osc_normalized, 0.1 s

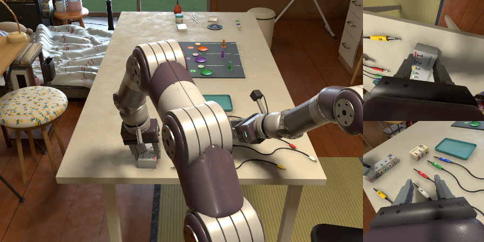R 621 217 821, 48 73 -49, 84 -55 0, 55. L 502 434 791, 27 -9 -96, -14 98 -13, 51. Camera -361 181 1500, 82 15 -56, 18 -98 0

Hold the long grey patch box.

[0.000, 0.000, 0.000, 0.000, 0.000, 0.000, -0.17, -0.011, 0.026, 0.000, -0.001, 0.002, -0.108, 0.00]
